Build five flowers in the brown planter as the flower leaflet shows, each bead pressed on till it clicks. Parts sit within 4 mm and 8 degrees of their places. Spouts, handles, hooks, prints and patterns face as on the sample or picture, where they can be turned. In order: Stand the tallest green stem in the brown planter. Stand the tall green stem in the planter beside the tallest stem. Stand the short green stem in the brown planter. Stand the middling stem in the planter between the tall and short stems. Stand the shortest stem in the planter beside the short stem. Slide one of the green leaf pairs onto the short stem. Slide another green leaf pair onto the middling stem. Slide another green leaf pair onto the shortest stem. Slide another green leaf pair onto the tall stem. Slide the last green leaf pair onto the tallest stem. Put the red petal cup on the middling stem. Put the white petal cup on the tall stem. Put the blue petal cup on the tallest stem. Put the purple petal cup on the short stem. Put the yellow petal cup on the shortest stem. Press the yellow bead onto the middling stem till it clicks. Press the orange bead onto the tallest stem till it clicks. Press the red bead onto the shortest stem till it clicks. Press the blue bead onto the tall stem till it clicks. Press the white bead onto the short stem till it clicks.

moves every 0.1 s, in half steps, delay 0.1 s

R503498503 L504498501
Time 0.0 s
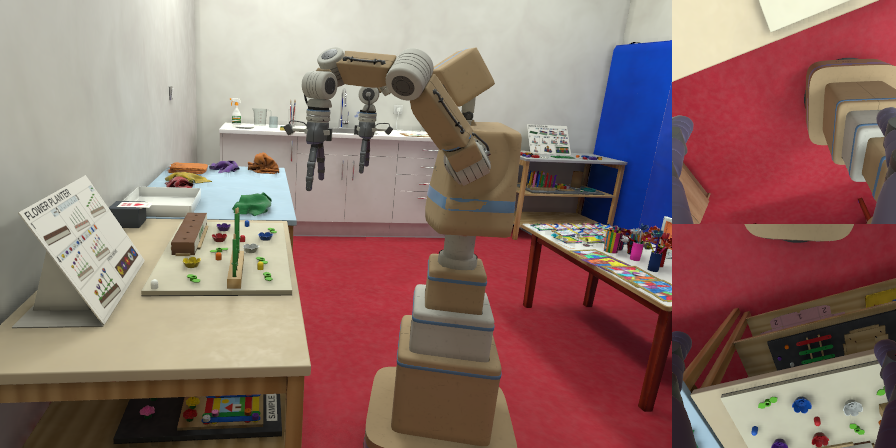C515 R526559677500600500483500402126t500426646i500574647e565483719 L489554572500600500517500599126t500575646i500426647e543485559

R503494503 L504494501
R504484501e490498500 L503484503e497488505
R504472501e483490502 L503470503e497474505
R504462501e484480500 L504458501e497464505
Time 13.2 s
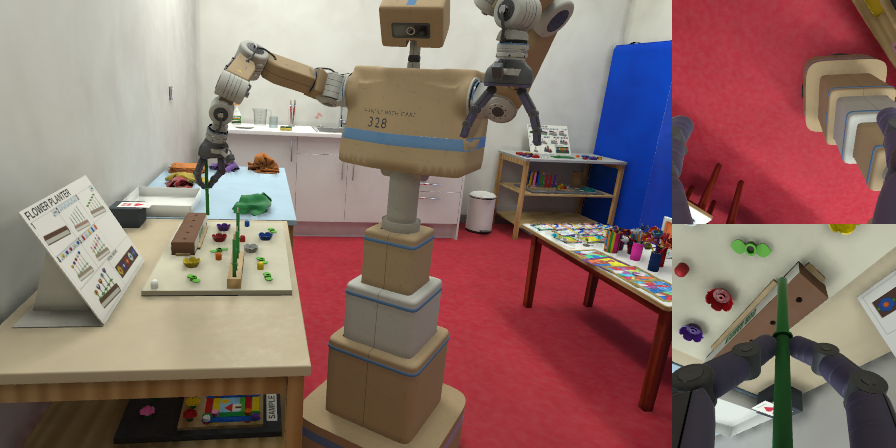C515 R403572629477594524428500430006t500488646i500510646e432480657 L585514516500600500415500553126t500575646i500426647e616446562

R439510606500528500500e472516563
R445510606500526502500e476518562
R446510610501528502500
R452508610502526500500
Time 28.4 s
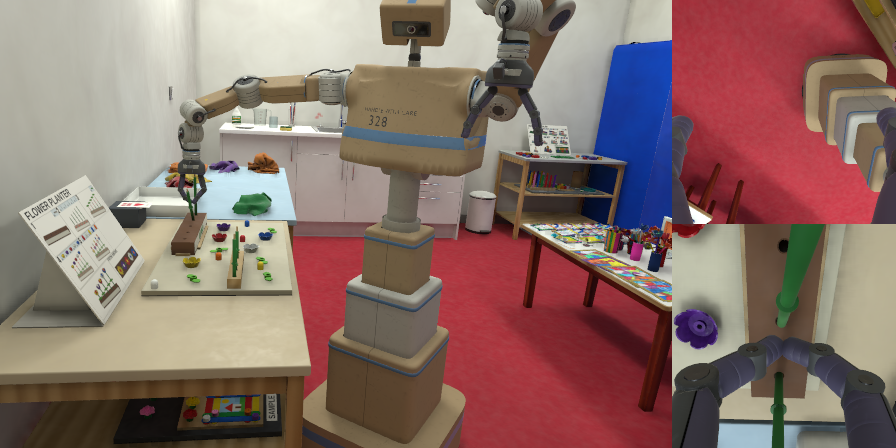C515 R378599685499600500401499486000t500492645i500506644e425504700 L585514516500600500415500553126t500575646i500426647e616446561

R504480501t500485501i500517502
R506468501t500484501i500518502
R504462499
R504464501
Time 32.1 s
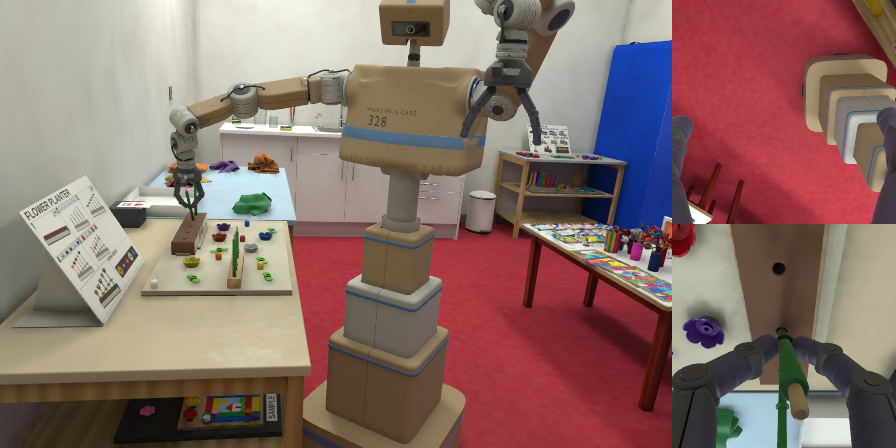C515 R379600676498596529400500492007t500489646i500513647e426510673 L585514516500600500415500553126t500575646i500426647e616446561

hold
R506496501t500506498i500492497
hold
hold
R508496502t500505498
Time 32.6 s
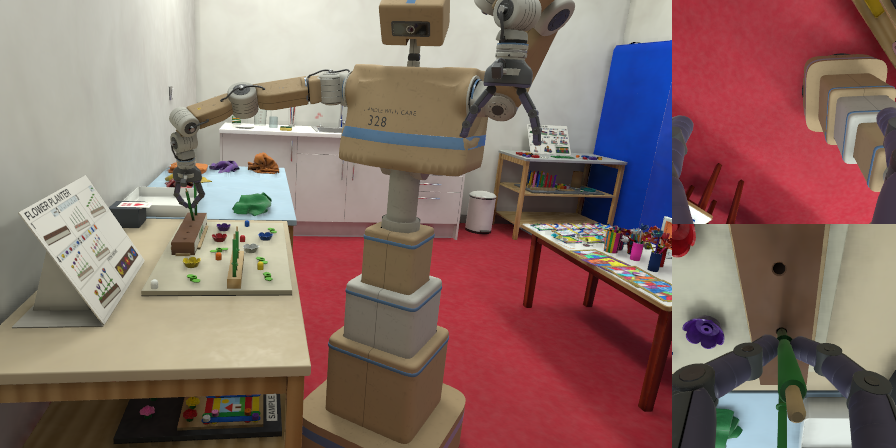C515 R379601676498596529400500492006t500489646i500511646e426510673 L585514516500600500415500553126t500575646i500426647e616446561

hold
hold
hold
R503494505498500500500
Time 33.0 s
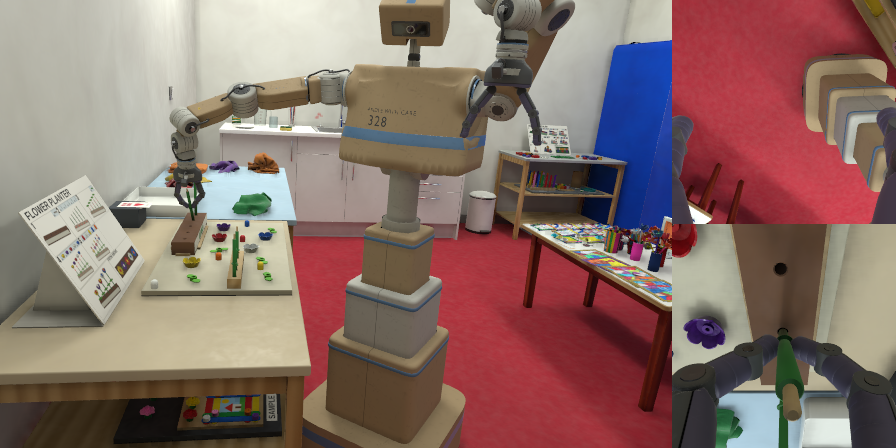C515 R379601676498596529400500492006t500489646i500511646e426510674 L585514516500600500415500553126t500575646i500426647e616446561

R502492507
R503488511
R504488516
R504488517
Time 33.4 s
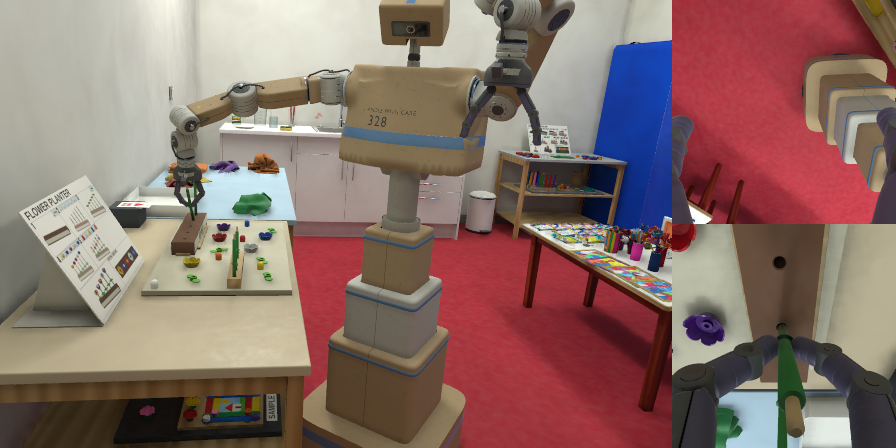C515 R379600678498596528400500492006t500489646i500511646e425509675 L585514516500600500415500553126t500575646i500426647e616446561

R504488517
R504488517
R503488519498500501500
R503490519492500500500
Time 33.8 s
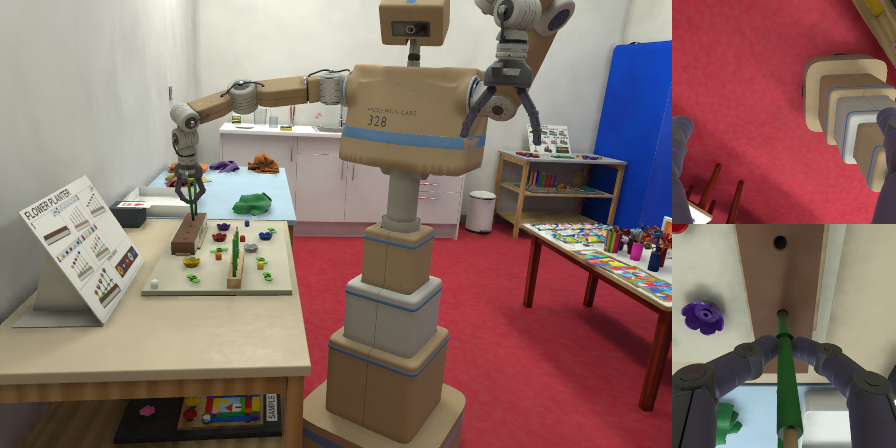C515 R378598681498596528400500492006t500489646i500511646e424508679 L585514516500600500415500553126t500575646i500426647e616446561

R503492519488500499500
R503492519482500498500
R503490519478500499500
R503490519478500499500
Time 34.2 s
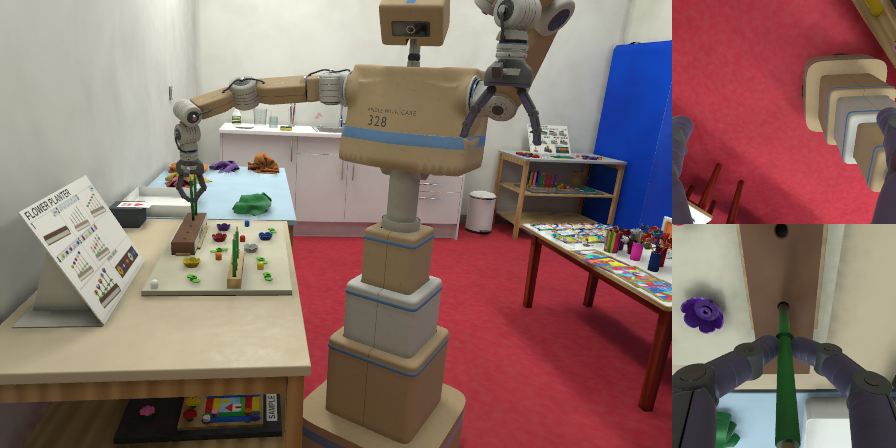C515 R378597685499599516400500492006t500489646i500511646e424505693 L585514516500600500415500553126t500575646i500426647e616446561

R502490515482500500500
R504488509486500499500
R503486503490500500500
R504488501
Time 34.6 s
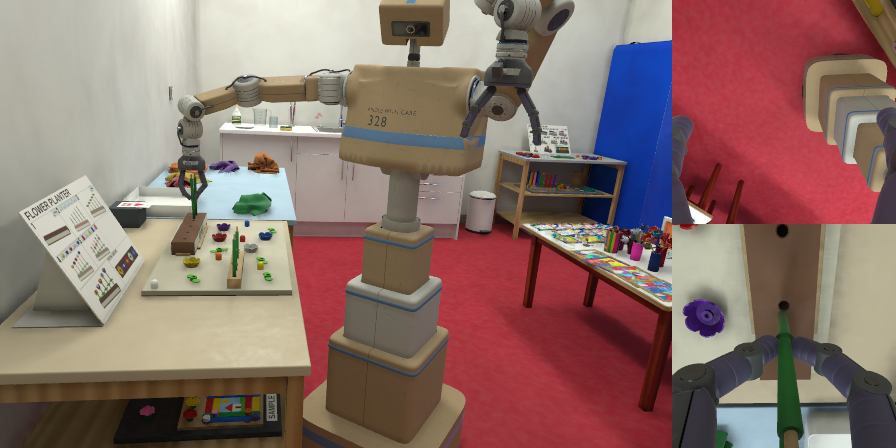C515 R378595687500600505400500492006t500489646i500511646e425503700 L585514516500600500415500553126t500575646i500426647e616446561

R504490501498500500500
R504492501
hold
hold
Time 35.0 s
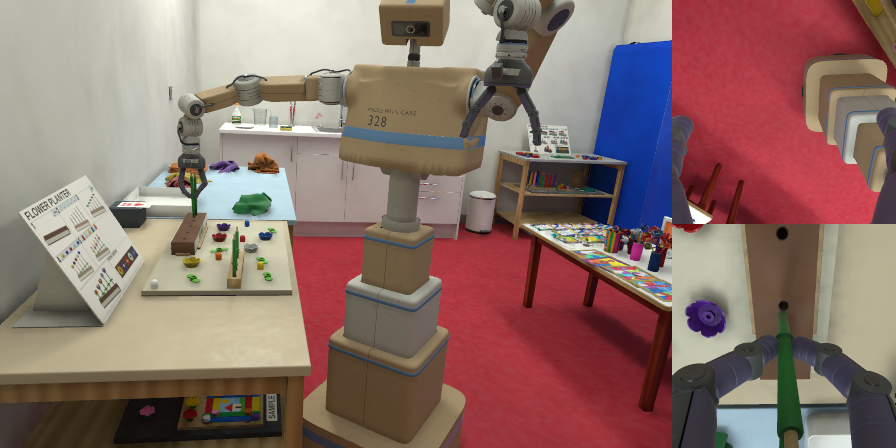C515 R378594687500600504400500492006t500489646i500511646e425503701 L585514516500600500415500553126t500575646i500426647e616446561

hold
hold
hold
R502496500
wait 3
R504500501496500501500
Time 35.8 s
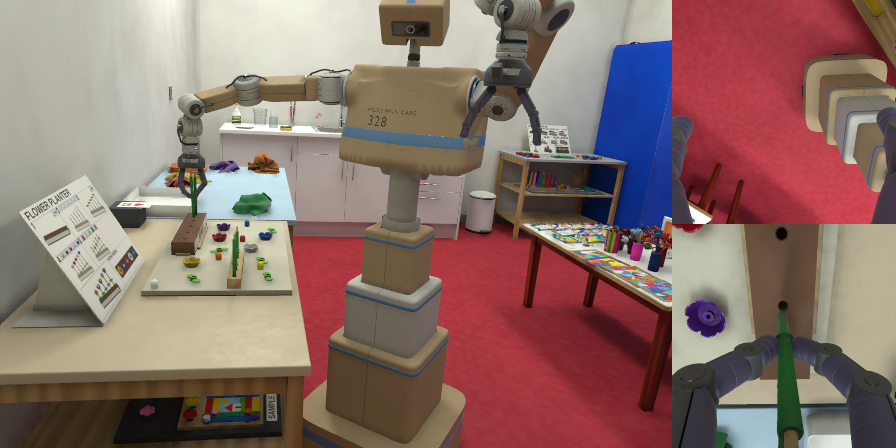C515 R378594687500600504400500492006t500489646i500511646e425503701 L585514516500600500415500553126t500575646i500426647e616446561

R503502503489500501500
R503504503487500501500
R503506503490500500500
R504510501
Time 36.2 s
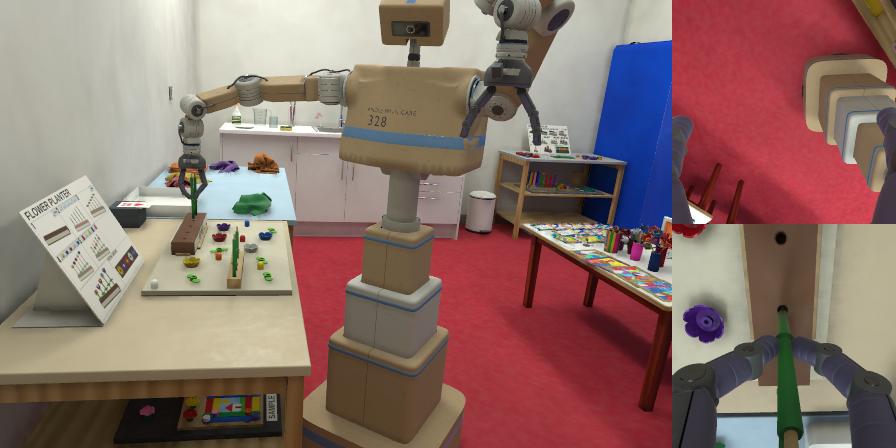C515 R378596687500600497400500492006t500489646i500511646e426503704 L585514516500600500415500553126t500575646i500426647e616446561

R504514501
R506520501
R506528501
R506534501
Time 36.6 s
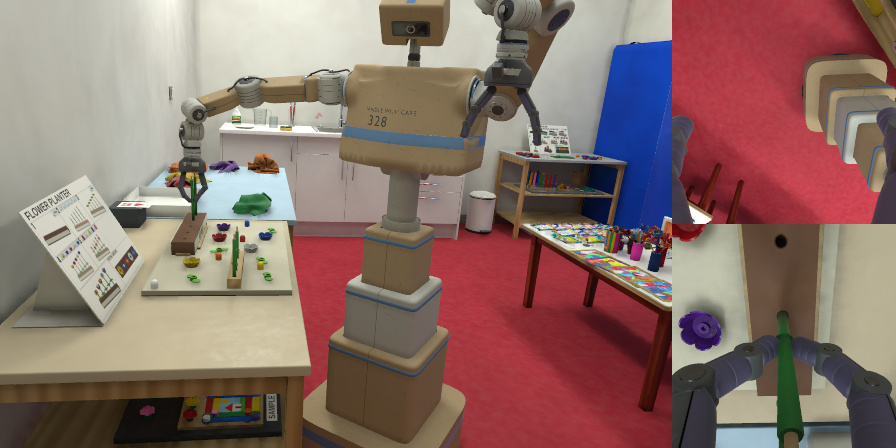C515 R378599687500600496400500492005t500489645i500511646e426505703 L585514516500600500415500553126t500575646i500426647e616446561

R504534501
R504528501
R503520503
hold
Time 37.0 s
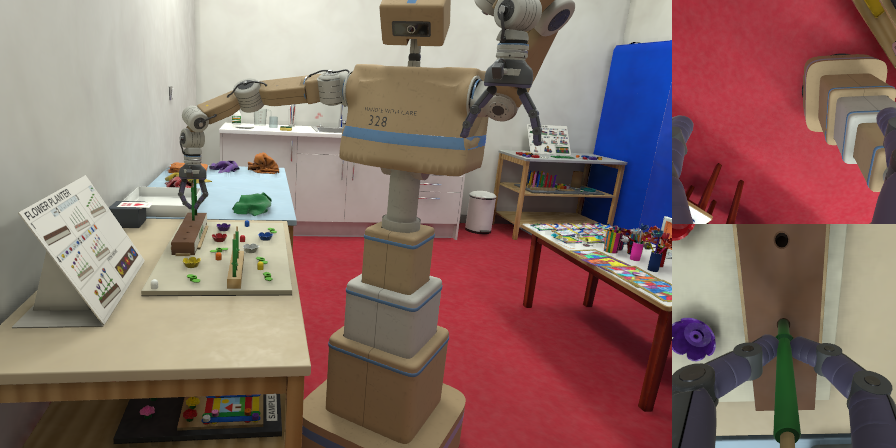C515 R378605687500600495400499492005t500489645i500511645e426508701 L585514516500600500415500553126t500575646i500426647e616446561

hold
hold
R505504503t500504499i500495499
R505498503t500501500i500498500e500492500
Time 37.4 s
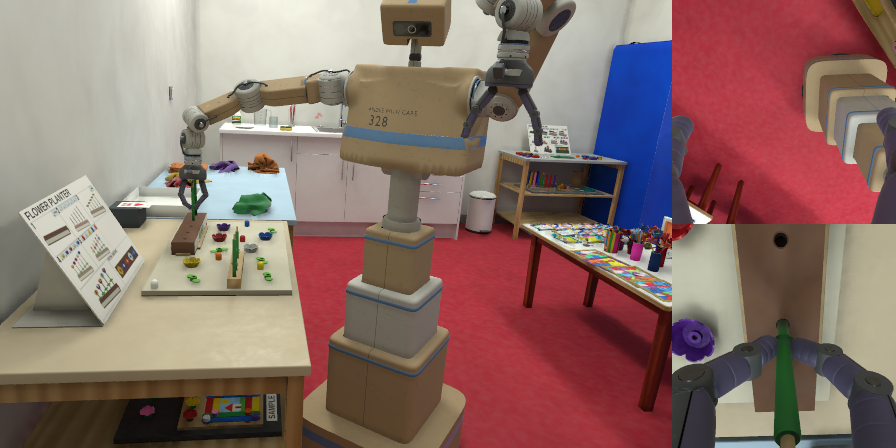C515 R378605687499600495400499492005t500489645i500511645e426508701 L585514516500600500415500553126t500575646i500426647e616446561

R503496503t500499500i500501500
R504496501t500497500i500503500
R504486501t500495500i500505500
R504472501t500486500i500513501
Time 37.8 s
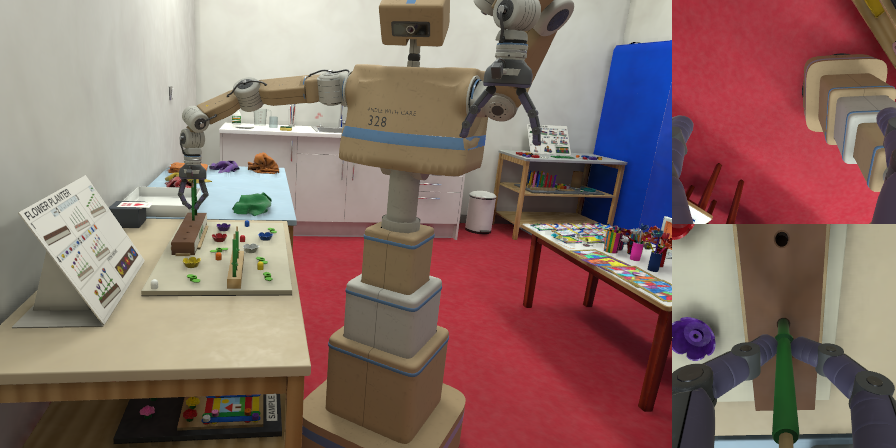C515 R378604687500600496400500492009t500487646i500512645e426507702 L585514516500600500415500553126t500575646i500426647e616446561

R505446497t500488500i500511501
R507426489500498500500t500492500
R510426469500490500500t500498500
R514442446500482500500
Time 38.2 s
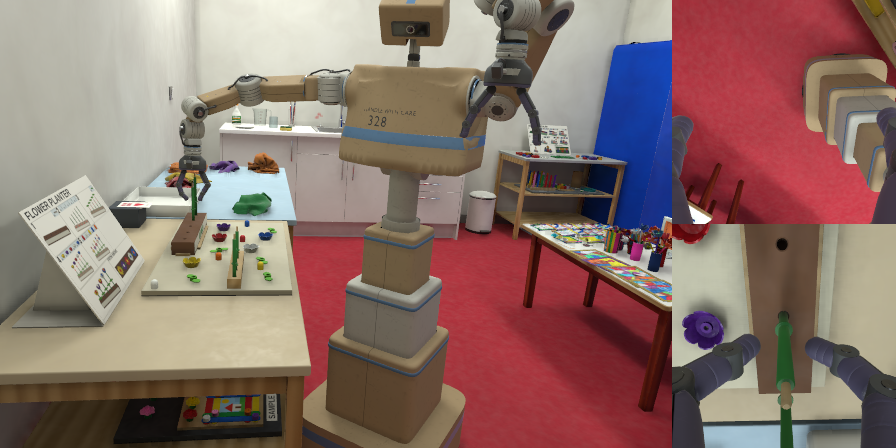C515 R379592685500600495400499491033t500474646i500524646e426501706 L585514516500600500415500553126t500575646i500426647e616446561

R520468418502476500500
R528492398502470499500
R534508389502466499500
R541512386502464500500
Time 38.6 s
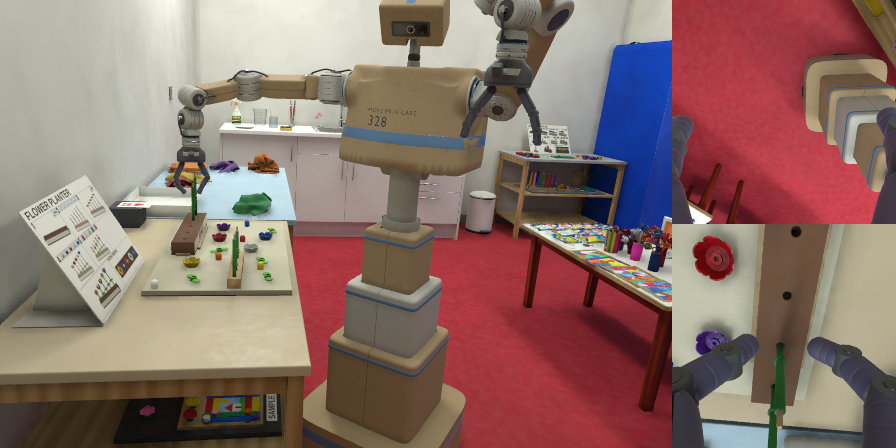C515 R382587670500600496403499474034t500474646i500525646e424499699 L585514516500600500415500553126t500575646i500426647e616446561

R549514393500464502500e494500435
R557514397500464500500
R561512402500466500500
R567514403500466500500
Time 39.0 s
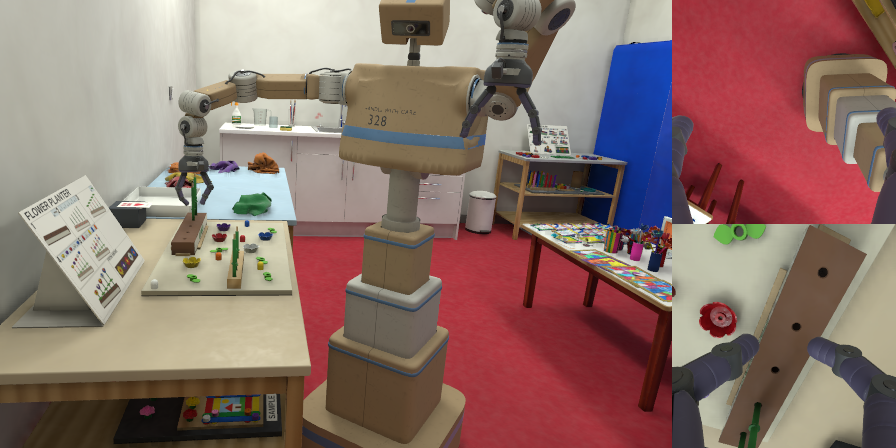C515 R392591645501600498414500449034t500474646i500525646e423500685 L585514516500600500415500553126t500575646i500426647e617445561

R575514407500464502500
R582514411501464502500
R586514418502466500500
R589514425500466500500e520504429
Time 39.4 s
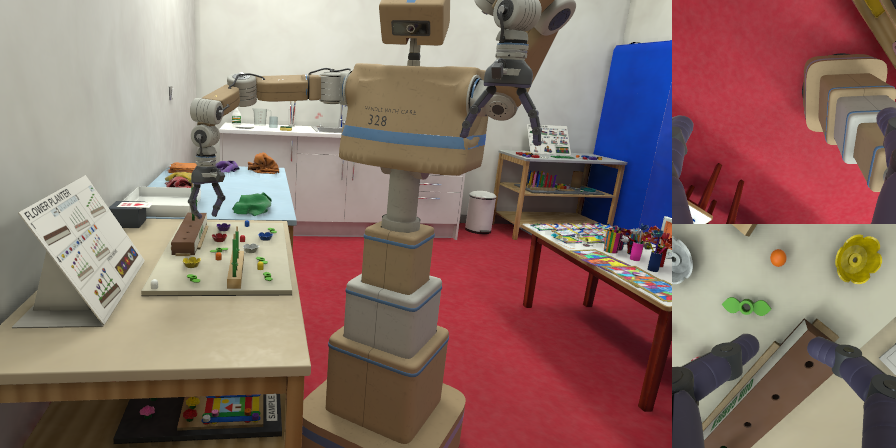C515 R410595622500600500433500426034t500474646i500525646e426503667 L585514516500600500415500553126t500575646i500426647e617445561

R589520431500466502500e523512432
R585528441500470502500e528520439
R568538459500478500500
R546542472500484500500
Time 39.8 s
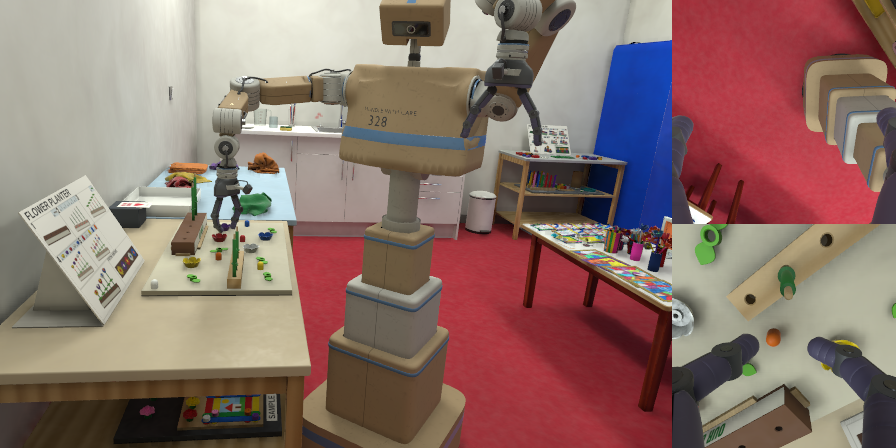C515 R428601608499600500453500412034t500474646i500525646e432506654 L585514516500600500415500553126t500575646i500426647e617446561

R526532488500490500500
R509518496
R501506502
R501500504
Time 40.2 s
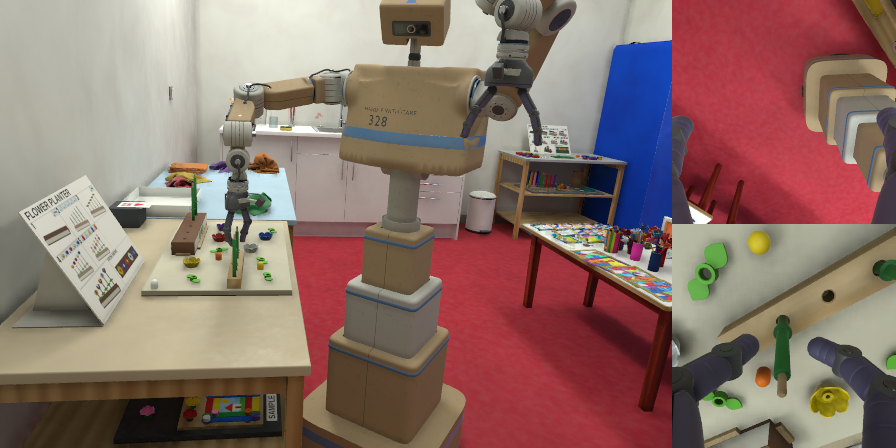C515 R433608605499600500458500409034t500474646i500525646e434510651 L585514516500600500415500553126t500575646i500426647e617446561

R501498502
hold
Rt500504500i500496500
R501500502
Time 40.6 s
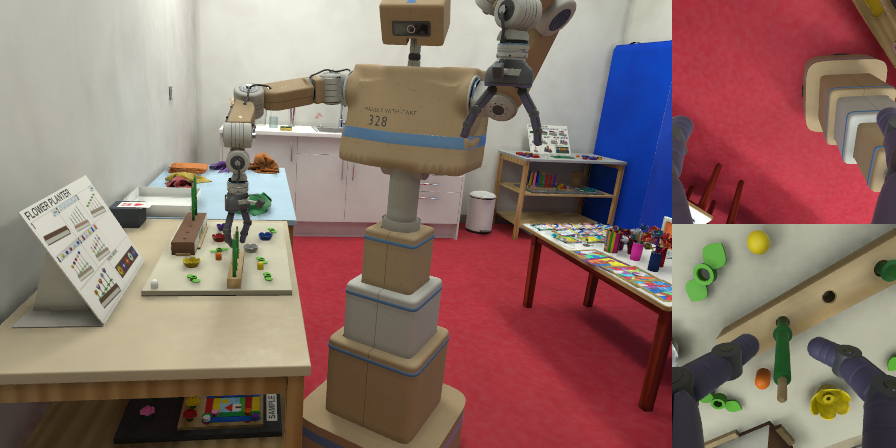C515 R433608605499600500458500409033t500475646i500524646e434510651 L585514516500600500415500553126t500575646i500426647e617446561

R501504502t500504500i500496500
R500508502499500498500t500504500i500496500
R500512502t500504500i500496500
R501510504t500504500i500496500
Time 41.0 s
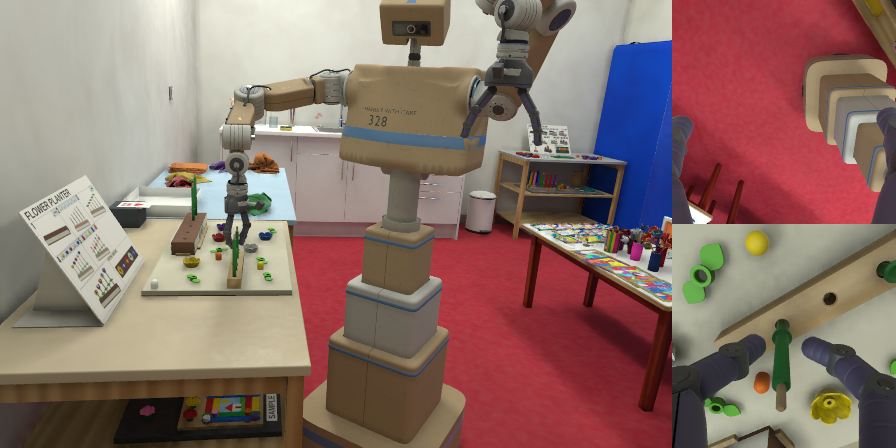C515 R433610605500600500458500409023t500480646i500520646e434511651 L585514516500600500415500553126t500575646i500426647e617446561

R501506502t500504500i500496500
R501502502t500504500i500496500
Rt500504500i500496500
Rt500504500i500496500
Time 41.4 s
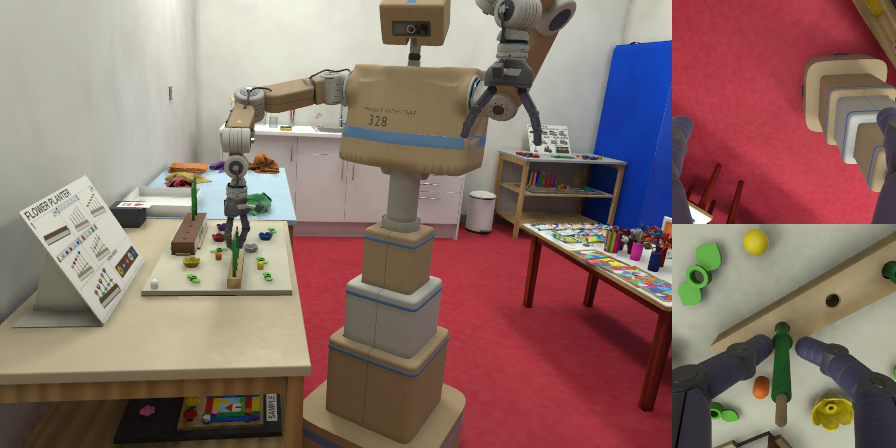C515 R433612605500600500458500409014t500485646i500515646e434512651 L585514516500600500415500553126t500575646i500426647e617446561

Rt500504500i500496500
Rt500504500i500496500
Rt500499500i500499500
Rt500502499i500496498
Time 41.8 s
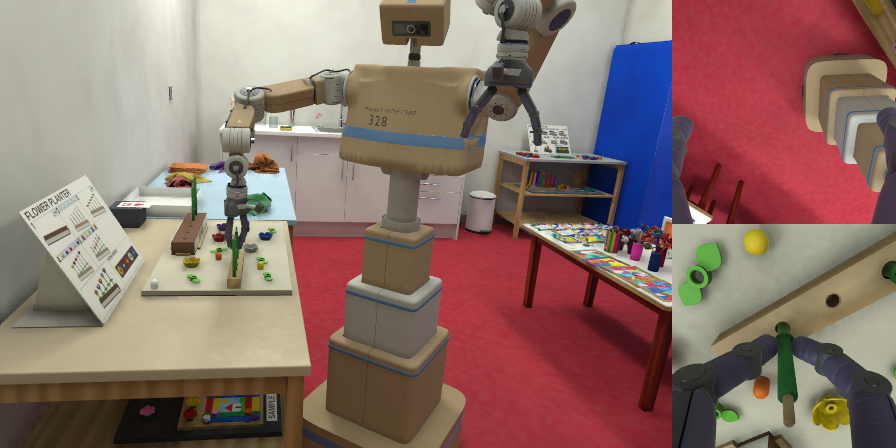C515 R433612605500600500458500409007t500488646i500512647e434512651 L585514516500600500415500553126t500575646i500426647e617446561

Rt500505498i500492497
Ri500493497
Rt500506498
hold
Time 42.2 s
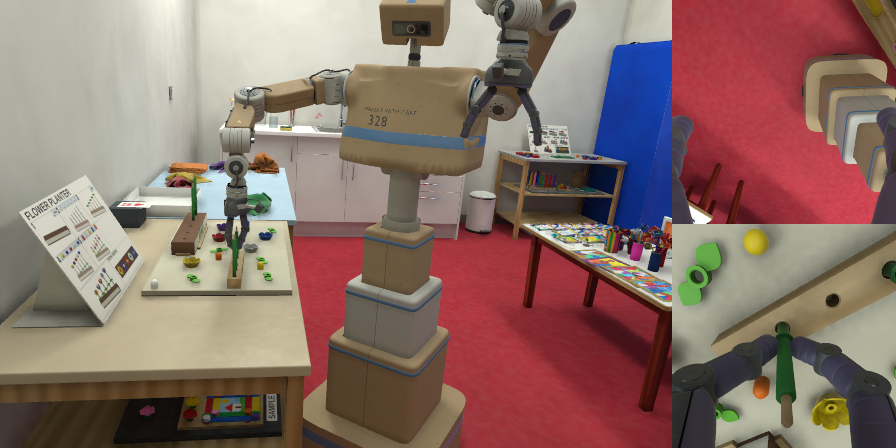C515 R433612605500600500458500409006t500489646i500511646e434512651 L585514516500600500415500553126t500575646i500426647e617446561

Ri500493497
hold
R499498504
hold
hold
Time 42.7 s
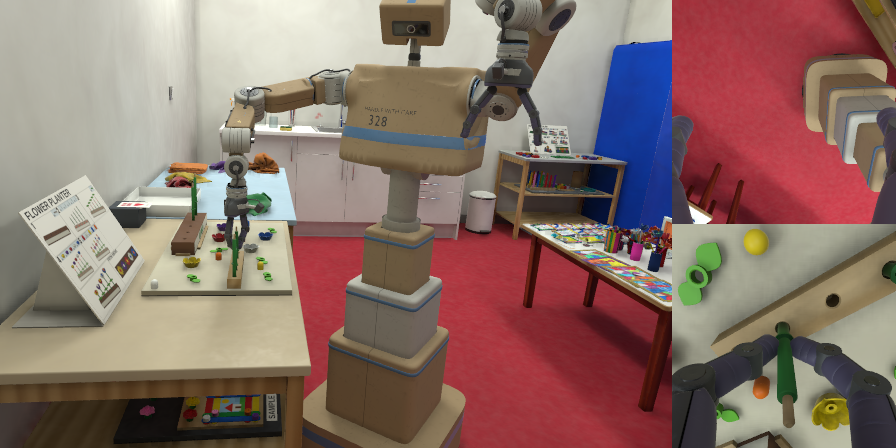C515 R432612605500600500458500409006t500489646i500511646e434512651 L585514516500600500415500553126t500575646i500426647e617446561

hold
R501488502
R501476502
R501454504
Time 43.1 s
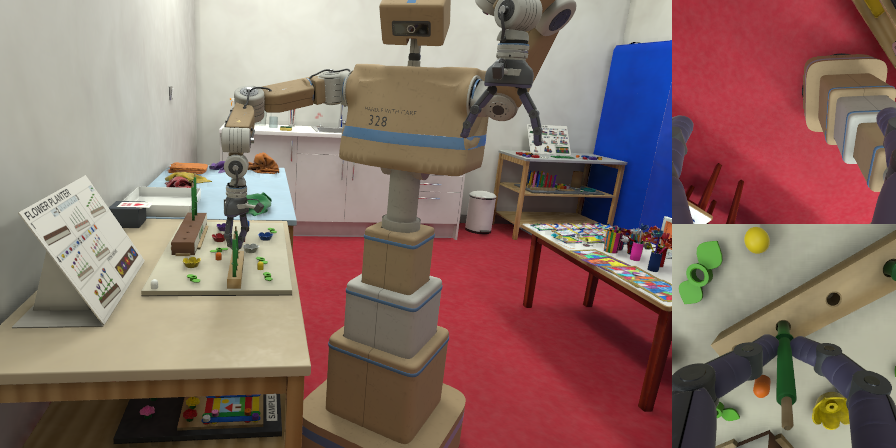C515 R432610605500600500458500409006t500489646i500511646e434511652 L585514516500600500415500553126t500575646i500426647e617446561

R496434507500502500500
R483426520500508500500
R466430537502516499500e481460534
R445448556502524499500e480466549
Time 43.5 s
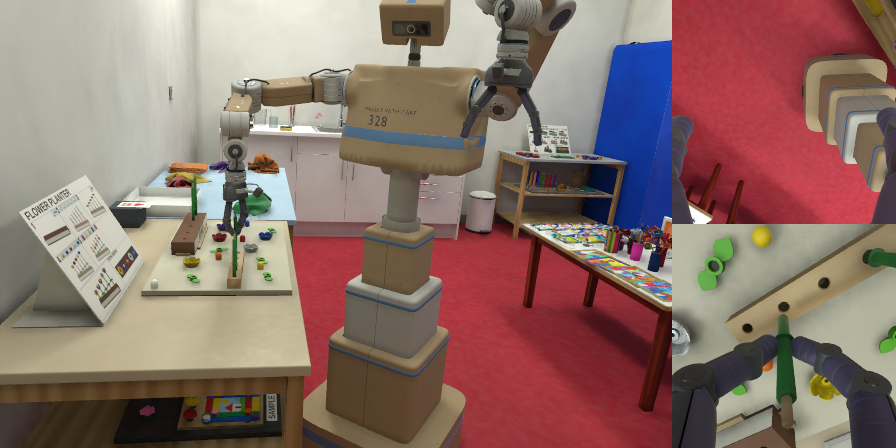C515 R430599607500600499455499410006t500489646i500511646e431505656 L585514516500600500415500553126t500575646i500426647e617446561

R429468571500530500500e477478558
R421480577500534500500
R418486581500536500500
R418488583500538500500
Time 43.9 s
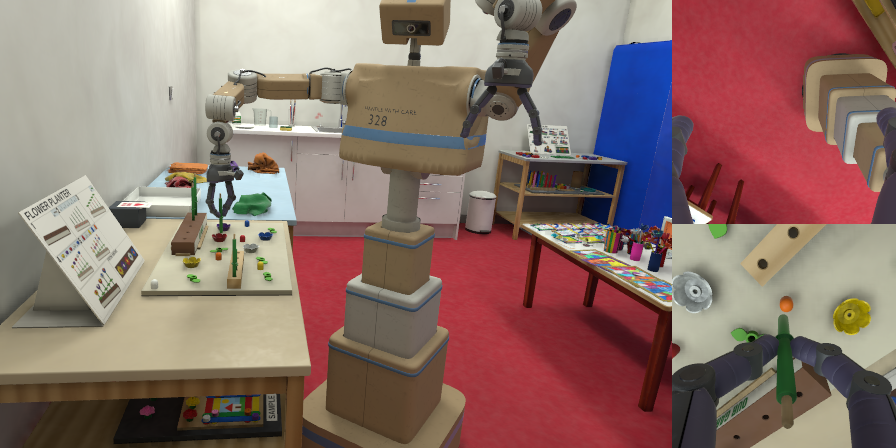C515 R413590623501600499435500424006t500489646i500511646e425499673 L585514516500600500415500553126t500575646i500426647e617445561

R420488583502538500500
R420490581502536500500
R421494577500534502500
R429508569501530502500
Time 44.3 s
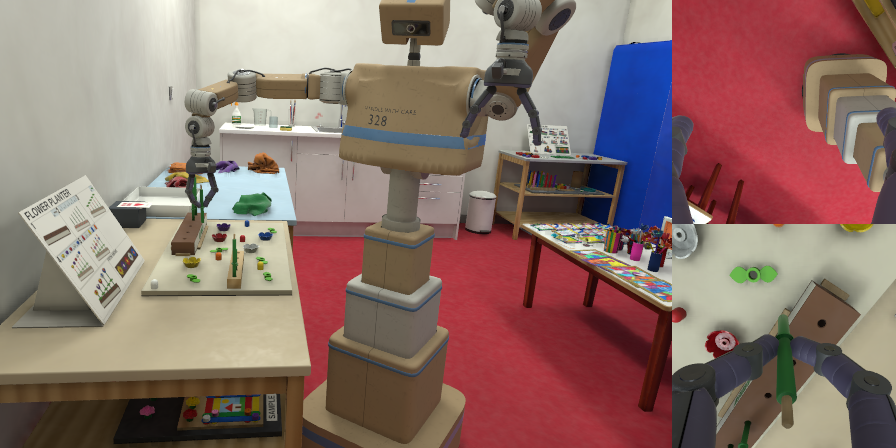C515 R397589638501600499418501443006t500489646i500511646e424499681 L585514516500600500415500553126t500575646i500426647e617445561

R439524561501526502500
R461540540500518502500
R483544518500510502500
R496534507
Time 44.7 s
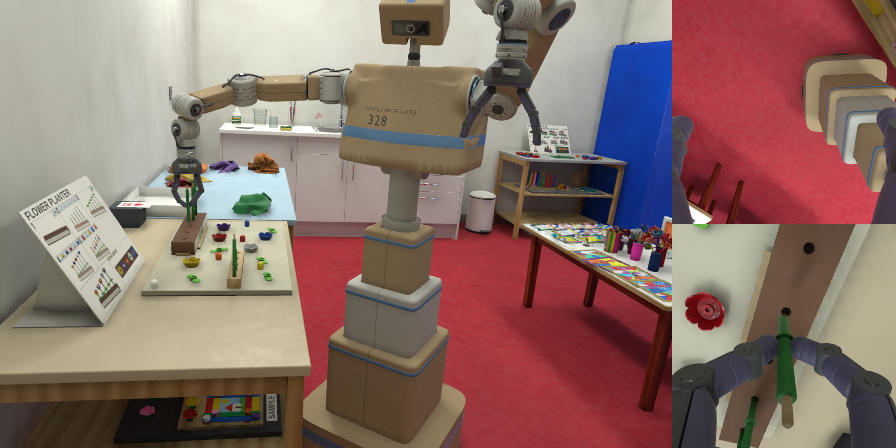C515 R384594651501600499408500460006t500489646i500511646e424503681 L585514516500600500415500553126t500575646i500426647e617445561

R503518503
R504506501
hold
hold
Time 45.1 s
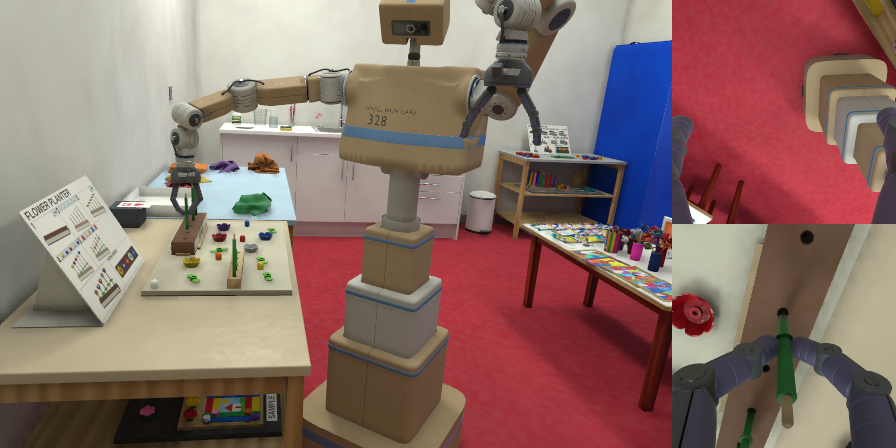C515 R383600652500600499408500461006t500489646i500511646e424507679 L585514516500600500415500553126t500575646i500426647e617445561

hold
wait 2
R506494500
hold
hold
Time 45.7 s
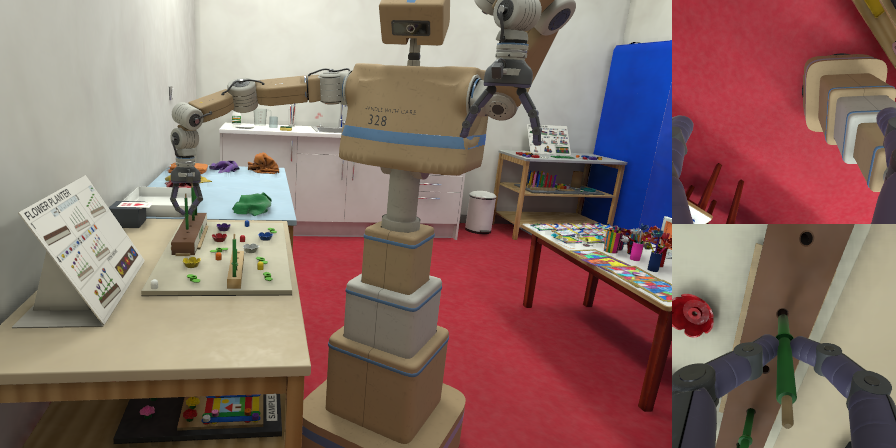C515 R383600652500600499408500461006t500489646i500511646e424507679 L585514516500600500415500553126t500575646i500426647e617445561

hold
R506498500
R506500500502500500500
R506502500
R504506499
R504510499
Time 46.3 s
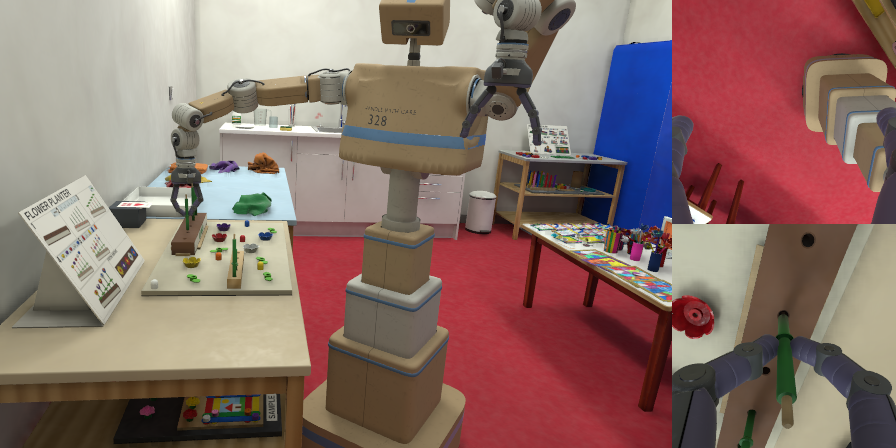C515 R383601651500600500408500461006t500489646i500511646e425507678 L585514516500600500415500553126t500575646i500426647e617445561

R506514501
R506520501
R506528501
R505534503e505522479
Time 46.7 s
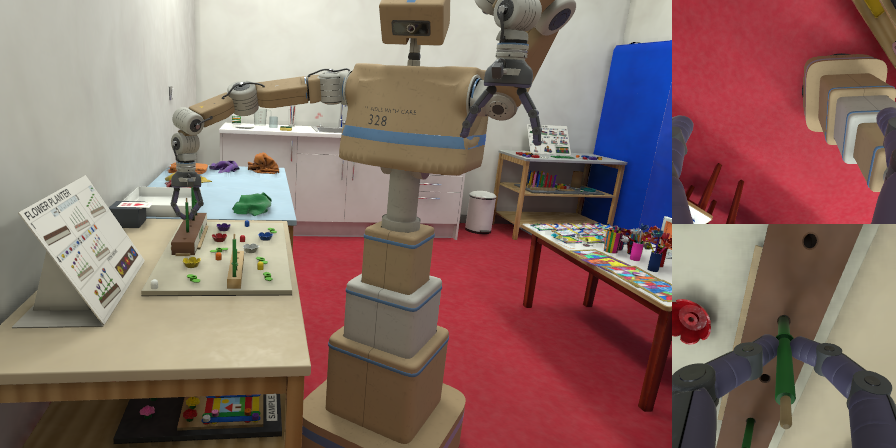C515 R383605651500600500408500461005t500489646i500511645e425510676 L585514516500600500415500553126t500575646i500426647e617445561

R505536503
R503526503
R505518503i500494499
R505514503
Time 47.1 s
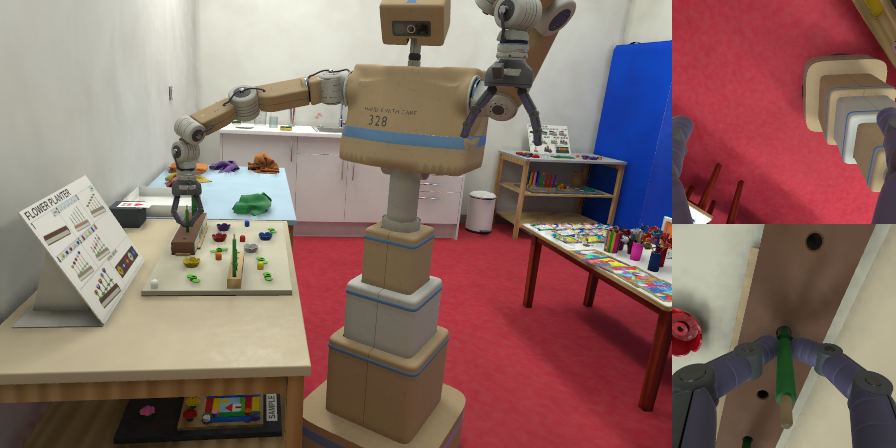C515 R383610651500600500408500462005t500489646i500511645e426513673 L585514516500600500415500553126t500575646i500426647e617446561

Ri500493499
hold
hold
R505504503t500503499i500495499
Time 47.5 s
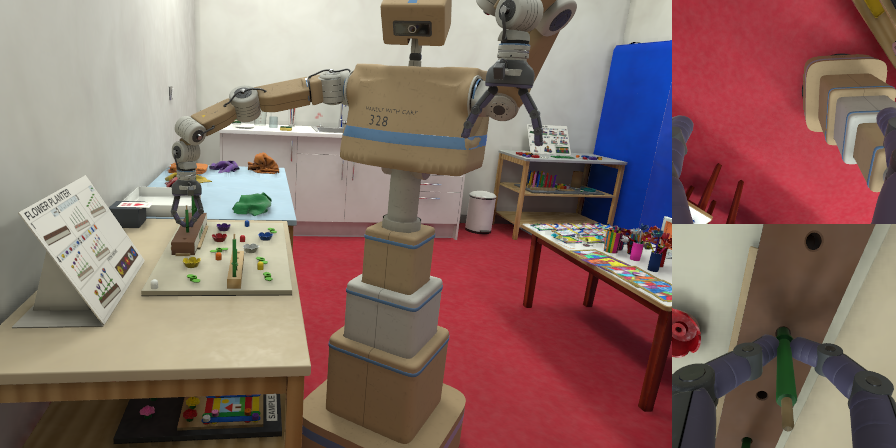C515 R383610651499600500408499462005t500489645i500511645e426513673 L585514516500600500415500553126t500575646i500426647e616446561

R505496503t500501500i500498500
R505496503t500499500i500501500
R505494503t500497500i500503500
R505486503t500495500i500505500
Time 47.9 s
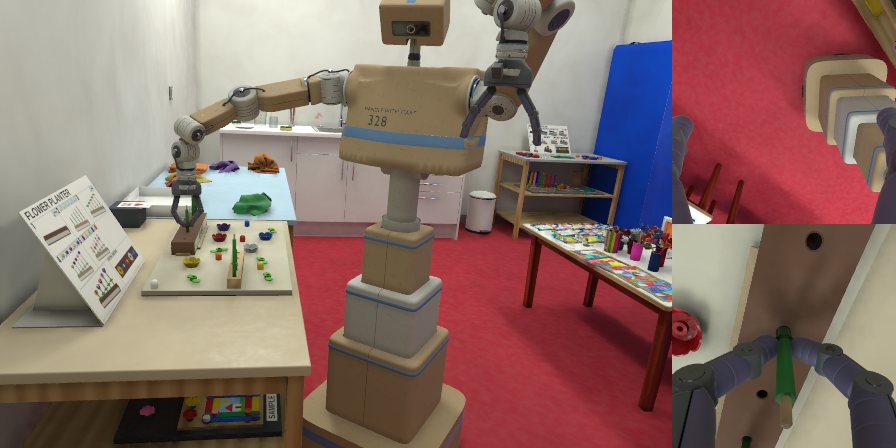C515 R383610651500600500408500461008t500488646i500512645e426512674 L585514516500600500415500553126t500575646i500426647e616446561

R505472503t500486500i500513500
R506444501t500488500i500510501
R509418498500496500500t500492500i500508501
R520400493502490500500t500498500
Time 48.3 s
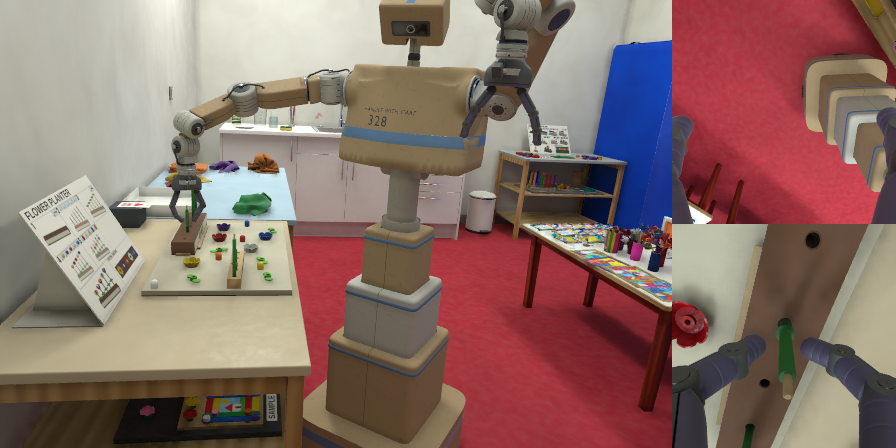C515 R384602651500600500408500461031t500475646i500523646e424505680 L585514516500600500415500553126t500575646i500426647e617446561

R533394483504482501500e495440521
R551412469504468501500e498438508 Le490502498
R571436454504454501500e501450496
R584464443506442501500e503462478
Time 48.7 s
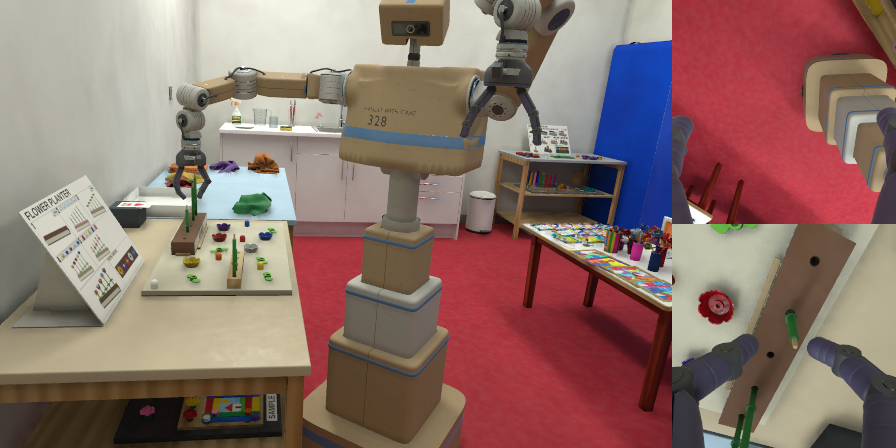C515 R392582646498600502417499444034t500474646i500524646e424493685 L585514516500600500415500553126t500575646i500426647e617445561

R589482431505436503500e505472454
R589488425505434503500e508478442
R584488420503434503500
R578492416503436503500
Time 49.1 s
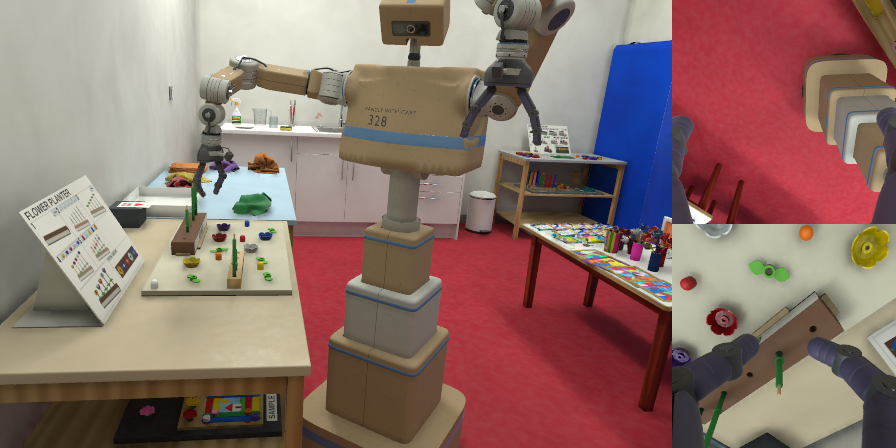C515 R408579632494600503448500415034t500474646i500524646e425488678 L585514516500600500415500553126t500575646i500426647e616446561

R574490409501434504500
R569492406500432506500
R561492402499434506500
R554490398499432506500e545486410
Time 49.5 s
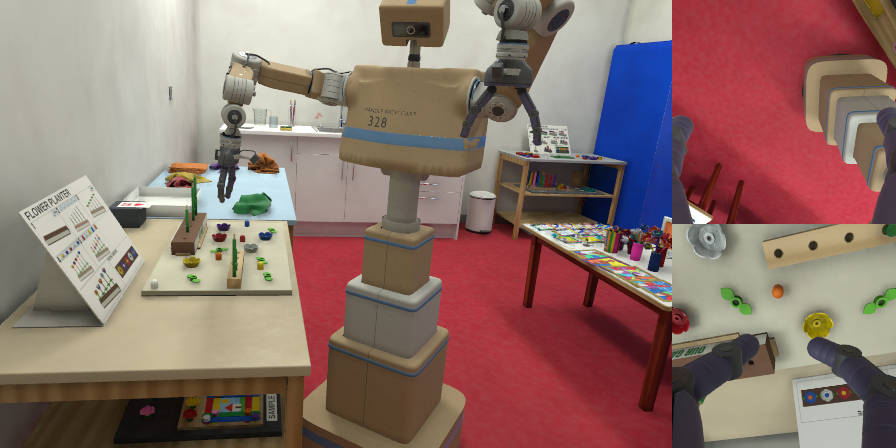C515 R425577610488599500502501400034t500474646i500524646e431486656 L585514516500600500415500553126t500575646i500426647e616446562

R548490397499432506500e550490414
R540492397497434505500e550502424
R531502399495436505500
R525522407495442503500
